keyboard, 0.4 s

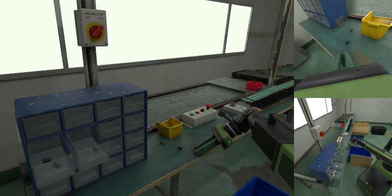R 221 476 682, -78 63 3, 4 0 100, 16. Camera 493, 0 33 94, 100 0 0

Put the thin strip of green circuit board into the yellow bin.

> r33 x16
